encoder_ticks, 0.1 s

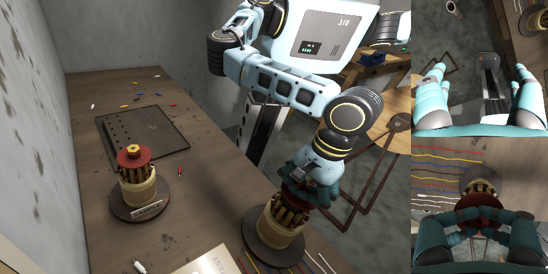R joints 76 34 -77 74 -103 91 7, 568 -194 1026, 1 1 -100, -85 -53 -1, 0, tips 19 -8 106, 19 5 110, -19 9 108, -19 -9 111. L joints 121 43 -93 104 -64 101 -27, 421 151 1258, 0 0 -100, 0 -100 0, 112, tips 19 66 131, 19 -66 131, -19 -66 131, -19 66 131. Torso joints 808. Base. Camera 819 -469 1390, -76 13 -63, 7 99 11
2912,2432,1177,2892,879,3084,2122,0,19,-8,106,19,5,110,-19,9,108,-19,-9,111,3425,2540,985,3234,1322,3199,1740,112,19,66,131,19,-66,131,-19,-66,131,-19,66,131,808,0,0,2048

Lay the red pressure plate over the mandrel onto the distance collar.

2895,2429,1170,2885,870,3062,2119,0,19,-3,103,19,-9,97,-19,-3,98,-19,8,97,3425,2540,985,3234,1322,3199,1740,112,19,66,131,19,-66,131,-19,-66,131,-19,66,131,808,0,0,2048
